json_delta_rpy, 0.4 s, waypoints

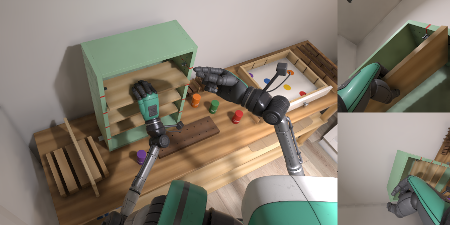R 399 262 596, -26 94 21, 83 32 -45, 9, tips 16 29 125, 15 64 125, 6 43 74, -10 40 66, -22 39 59. L 501 460 344, 69 71 -8, -13 1 -99, 7, tips 14 -32 125, 21 -54 125, 5 -53 124, -12 -51 122, -27 -50 109. Base. Camera -130 236 1126, 57 10 -81, 30 -95 10

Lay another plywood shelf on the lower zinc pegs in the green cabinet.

{"right": {"position": {"x": -0.4, "y": -0.5, "z": 0.2}, "rotation": {"roll": 0.1, "pitch": -0.1, "yaw": 0.0}, "thumb": {"thumb_x": 0.0, "thumb_y": 0.4, "thumb_z": -0.8}, "index": {"index_x": -0.1, "index_y": -0.5, "index_z": -0.1}, "middle": {"middle_x": -0.1, "middle_y": 0.1, "middle_z": 0.2}, "ring": {"ring_x": 0.0, "ring_y": 0.0, "ring_z": 0.2}, "little": {"little_x": 0.3, "little_y": 0.0, "little_z": 0.0}}, "left": {"position": {"x": 19.4, "y": 20.5, "z": -2.1}, "rotation": {"roll": -0.1, "pitch": 0.0, "yaw": 0.0}, "grip": 0.00, "thumb": {"thumb_x": 3.3, "thumb_y": -26.1, "thumb_z": -9.8}, "index": {"index_x": -0.8, "index_y": 14.0, "index_z": -5.9}, "middle": {"middle_x": 0.1, "middle_y": 3.7, "middle_z": -1.8}, "ring": {"ring_x": 0.7, "ring_y": 4.3, "ring_z": -1.9}, "little": {"little_x": 0.0, "little_y": -0.5, "little_z": -0.2}}, "base": {"forward": 0.0, "left": -0.1, "turn_left": 0.0}}
